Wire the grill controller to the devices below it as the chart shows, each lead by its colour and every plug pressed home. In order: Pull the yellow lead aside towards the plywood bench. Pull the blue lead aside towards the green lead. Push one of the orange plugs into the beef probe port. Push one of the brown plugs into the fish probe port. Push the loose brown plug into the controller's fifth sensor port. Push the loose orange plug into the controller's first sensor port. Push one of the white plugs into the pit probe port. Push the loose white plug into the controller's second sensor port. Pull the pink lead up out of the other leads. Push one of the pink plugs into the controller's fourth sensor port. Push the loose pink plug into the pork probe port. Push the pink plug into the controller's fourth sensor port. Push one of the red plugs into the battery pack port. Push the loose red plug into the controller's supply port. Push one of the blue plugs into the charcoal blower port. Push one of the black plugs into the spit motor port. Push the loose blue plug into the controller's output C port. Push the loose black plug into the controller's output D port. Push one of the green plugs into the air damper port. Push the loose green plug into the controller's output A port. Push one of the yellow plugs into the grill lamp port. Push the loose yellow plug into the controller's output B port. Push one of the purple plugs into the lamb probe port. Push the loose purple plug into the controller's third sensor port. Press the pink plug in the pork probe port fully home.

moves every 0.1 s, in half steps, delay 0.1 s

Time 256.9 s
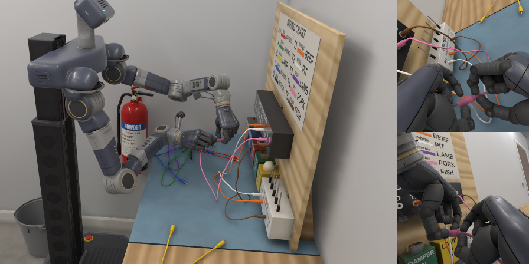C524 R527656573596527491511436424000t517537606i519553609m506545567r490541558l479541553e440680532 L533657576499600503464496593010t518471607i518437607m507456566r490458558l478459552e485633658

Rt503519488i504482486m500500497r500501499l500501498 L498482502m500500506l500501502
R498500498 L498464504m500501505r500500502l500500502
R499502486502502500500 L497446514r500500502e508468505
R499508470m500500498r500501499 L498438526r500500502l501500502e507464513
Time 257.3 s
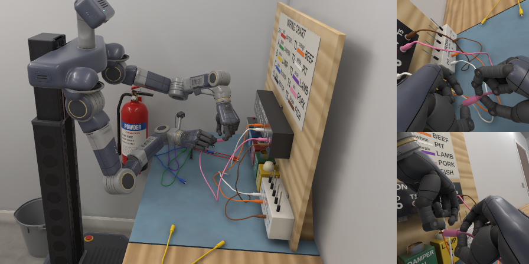C524 R527656573596527491511436424000t517537606i519553609m506545564r490542557l478542551e440680532 L533652577499600504464496593010t517471606i518436608m507457573r490460562l478460556e486631658

R500514452502504500500 L500444542r500500502e502472522
R502522434504506500500 L499456552m499500501r500500502l500500502e497482532
R504528416504508500500 L499470552r500500502l500500502
R507530406506510503500e437514490 L500484542
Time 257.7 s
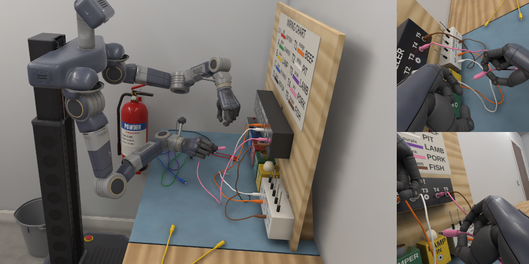C524 R528660561595528488508438422000t517537606i519553609m506545562r490542556l478542550e432682529 L533641586499600503464496593009t517471606i518436608m506457574r490460565l478461558e486625663

R509532402506512503500e446510495 L498492522
R509534400506512503500e456508502 L497498508
R513538403508514503500e470504501
R515538403508516503500e490500495
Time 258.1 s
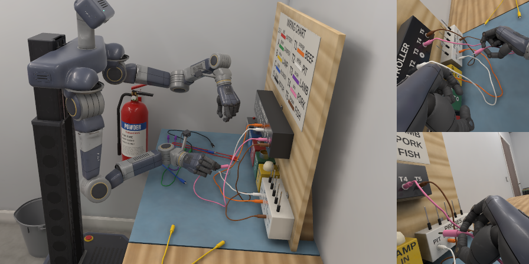C524 R531668539593531481503442419000t517537606i519553609m506545562r490542556l478542550e419685528 L533639591499600503464496593009t517471606i518436608m506457574r490460566l478461559e486625667

R521538406510518503500e512494481
R527540408512518503500e531490471
R538542415510518505500
R547542424508516505500
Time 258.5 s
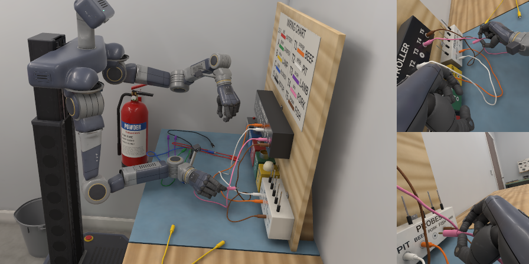C524 R536677518589535472493448415000t517537606i519553609m506545562r490542556l478542550e420684525 L533639591499600504464496593009t517471606i518436608m506457574r490460566l478461559e486625667

R557534447
R561524468502504500500
R554510485e564472484
R538502498
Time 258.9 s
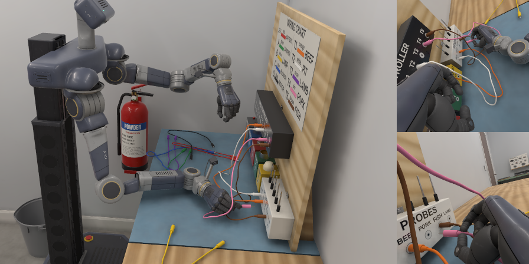C524 R549684507587536467488451414000t517537606i519553609m506545562r490542556l478542550e434679519 L533639590499600504464496593009t517471606i518436608m506457574r490460566l478461559e486625667

R518498502
hold
hold
hold
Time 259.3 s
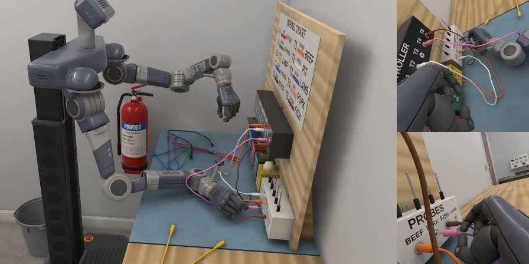C524 R553684507587537467488451414000t517537606i519553609m506545562r490542556l478542550e440677518 L533639591499600504464496593009t517471606i518436608m506457574r490460566l478461559e486625667

hold
hold
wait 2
R500498500
R504500498
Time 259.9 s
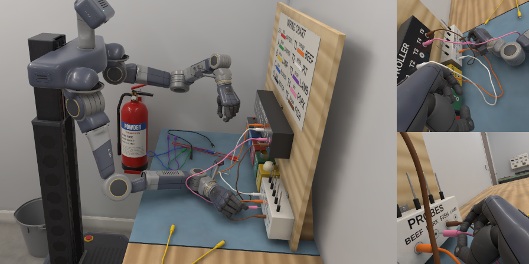C524 R553685507587537467488451414000t517537606i519553609m506545562r490542556l478542550e440677518 L533639590499600504464496593009t517471606i518436608m506457574r490460566l478461559e486625667

R506502497
R508502497
R508500497
R506498499
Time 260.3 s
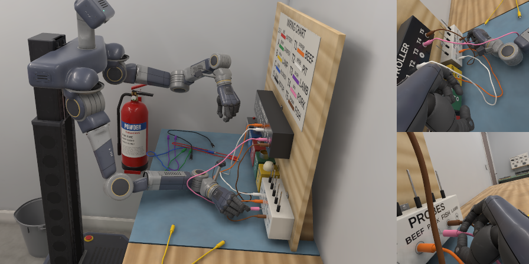C524 R555685506587537467488451414000t517537606i519553609m506545562r490542556l478542550e441676518 L533639590499600504464496593009t517471606i518436608m506457574r490460566l478461559e486625667

R504498500
R502496502
R502494504
R504494504
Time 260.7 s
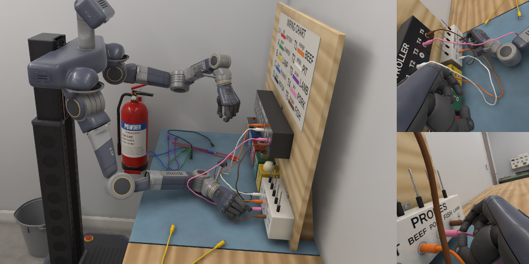C524 R556685506587537467488451414000t517537606i519553609m506545562r490542556l478542550e442675518 L533639590499600504464496593009t517471606i518436608m506457574r490460566l478461559e486625667

R506496503
R508496501
R508496501
R508498501
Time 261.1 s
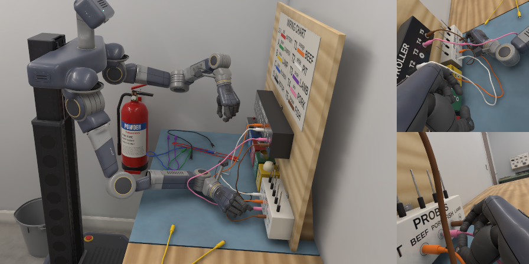C524 R557684506587537467488451414000t517537606i519553609m506545562r490542556l478542550e443675519 L533639590499600504464496593009t517471606i518436608m506457574r490460566l478461559e486625667

R504498500
hold
hold
R504498502
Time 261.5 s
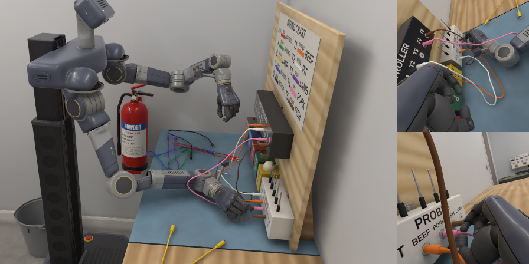C524 R558685506587537467488451414000t517537606i519553609m506545562r490542556l478542550e444674519 L533639590499600504464496593009t517471606i518436608m506457574r490460566l478461559e486625667

R508498503
R514498501
R518498502
R522498504
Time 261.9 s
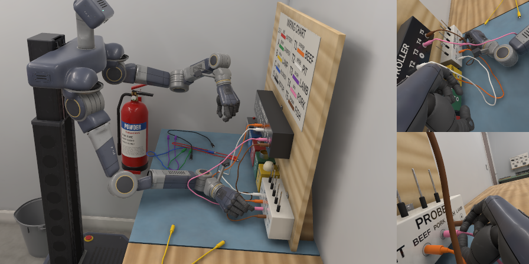C524 R559685506587537467488451414000t516537606i519553609m506545562r490542556l478542550e445674519 L533639590499600504464496593009t517471606i518436608m506457574r490460566l478461559e486625667

R524498504
R522498502
R522498502
hold
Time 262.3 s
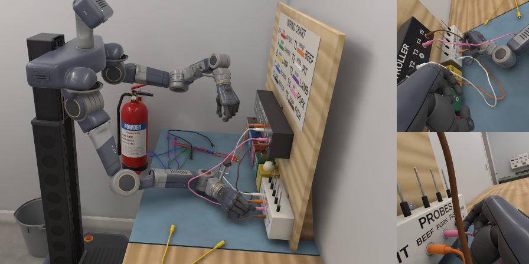C524 R560685506587537467488451414000t516537605i519553608m506545562r490542556l478542550e447673519 L532639590499600504464496593009t517471606i518436608m506457574r490460566l478461559e486625667

hold
R508498501t504518490r499501500
R498498500t503513494i503488492m500500502r500500502l500499501e495500491
R498498500t502502499i500501497m500499507r500498506l501499503
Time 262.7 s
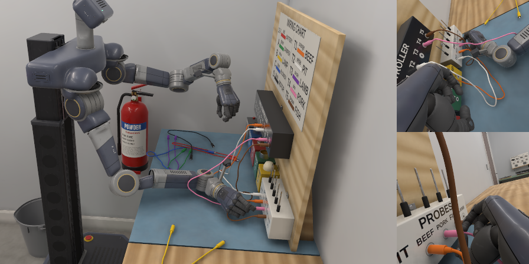C524 R560685506587537467488451414000t516537606i519553608m506545562r490543556l478542550e447673519 L533639590499600504464496593009t517471606i518436608m506457574r490460566l478461559e486625667

Rt502494501i499510499m500499510r500498505l501498507
Rt502491502i499511500m500499509r500499507l500499505
R498494502t501491502i499510501m500500507r500499506
R489488507t500494501i499504501m500501507l500500502
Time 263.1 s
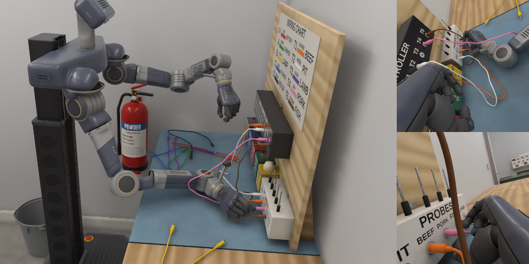C524 R560685506587537467489451414007t518531607i518563607m506543571r490540564l478540557e446673518 L533639591499600504464496593009t517471606i518436608m506457574r490460566l478461559e486625667

R481482512498500500500t500496500i499500500r500500503
R472476521488502501500i500499500m500501504r500500502
R467472535474504502500t500499500m500500499r500500501l500500501
R457464554463500505500t500501500r500500499
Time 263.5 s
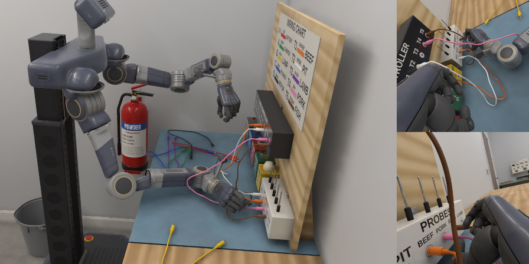C524 R555681509586535464488445417013t517526607i517565608m506544577r490540568l478540558e443675519 L533639590499600504464496593009t517471606i518436608m506457574r490460566l478461559e486625667

R445454573459496506500t500501499e474512502
R438450583467490507500t500501499m500500499e466514501
R440452587477486508500t500502500l501499501e461516506
R440452589485484507500t500502500e461518512
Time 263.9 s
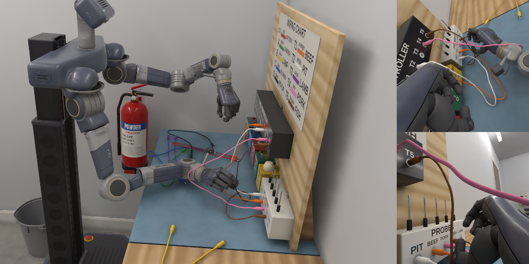C524 R544671526587530460495425434012t517528606i518565608m506544575r490540567l478540559e437678520 L533639591499600504464496593009t517471606i518436608m506457574r490460566l478461559e486625667

R440452589493482505500e464518515
R440454589499480506500e468516517
R440454589504478504500t500499500i500501500e472512518
R440454589508476503500e478510520
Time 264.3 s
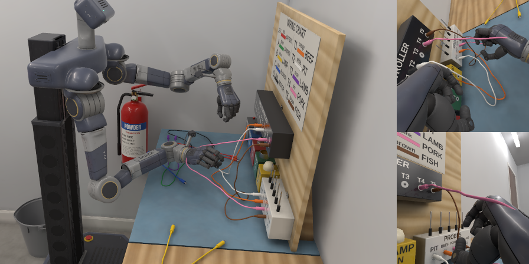C524 R531661546590533471509423437010t517529606i518565608m506544575r490540567l479539560e428682523 L533639591499600504464496593009t517471606i518436608m506457574r490460566l478461559e486625667

R435456594510476501500e486508521
R423454597510476499500e492508521
R417452597510478497500e500504520
R443466569510486497500e515500515
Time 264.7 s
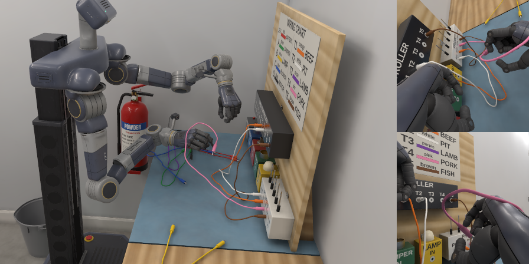C524 R519652565592537491523428434011t517528606i518566608m506544575r490540567l479539560e425684527 L533639590499600504464496593009t517471606i518436608m506457574r490460566l478461559e486625667

R472482546508488499500e519498510
R492492521e512498503
R497498506502498500500e504498502
hold
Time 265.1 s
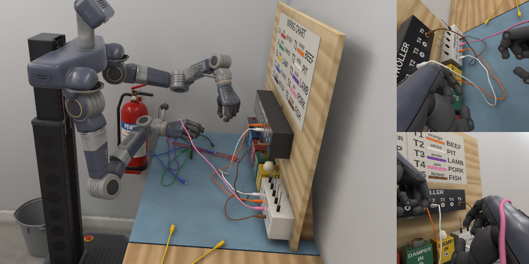C524 R513648574593537500527431432011t517528606i518566608m506544575r490540567l479539560e427684530 L534640591499600504464496593009t517471606i518436608m506457574r490460566l478461559e485625667

hold
R496498500
hold
hold
